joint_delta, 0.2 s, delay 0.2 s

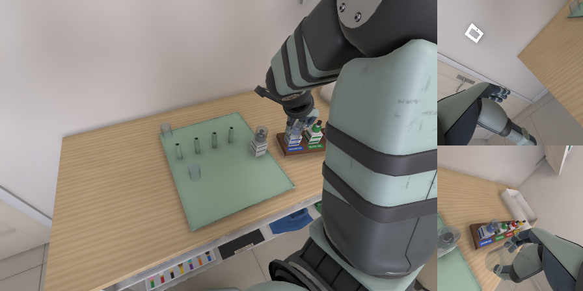R joints 164 0 -24 128 28 -18 52, 352 -452 196, 1 0 -100, 3 -100 0, 34, tips 13 15 104, 20 61 105, 5 62 105, -9 35 49. L joints 158 -8 -42 124 -39 -5 -15, 457 327 203, 0 0 -100, -100 0 0, 81, tips 13 10 103, 18 -89 104, 3 -89 105, -11 -90 102. Torso joints 668. Base. Head -33 48. Camera 119 -42 600, 56 -36 -75, -54 -84 0

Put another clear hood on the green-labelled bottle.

R464625330344385554252486t501517496i499491498m500490497r500501498 L501499500501500499500500 B500500500
